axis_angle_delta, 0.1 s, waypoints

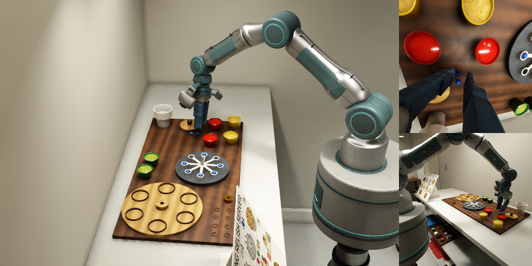R 627 -253 932, 5 20 -98, 29 94 20, 24. Base. Camera 414 1546 2026, 10 -84 -53, -99 -11 0

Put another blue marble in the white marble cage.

position: 0.0 0.0 -2.5
base: 0.0 -0.1 0.0
